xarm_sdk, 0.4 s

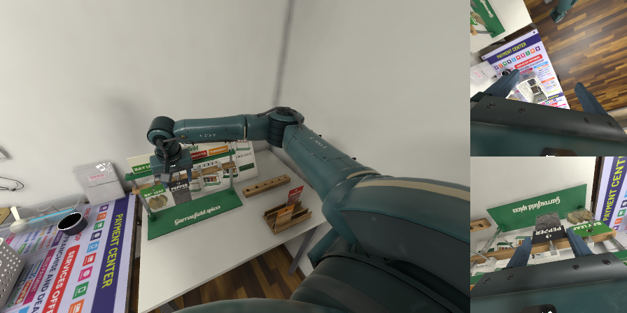R 532 -110 226, 20 -3 -98, 18 98 1, 68. L 337 318 553, 0 0 -100, -68 73 1, 110. Base. Head -35 35. Camera 102 -50 605, 67 -46 -58, -57 -82 0
right.set_servo_cartesian([531.7, -110.3, 225.8, 179.6, 11.7, 169.3])
right.set_gripper_position(527)
left.set_servo_cartesian([336.6, 318.1, 552.9, 179.6, 0.0, -136.8])
left.set_gripper_position(850)
base.move(0.0, 0.0, 0.0)
head.move(-34.8, 35.5)

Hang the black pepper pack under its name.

right.set_servo_cartesian([546.9, -113.3, 218.7, 179.6, 11.8, 169.3])
right.set_gripper_position(513)
left.set_servo_cartesian([336.7, 318.4, 552.9, 179.6, 0.0, -136.8])
head.move(-34.6, 35.4)
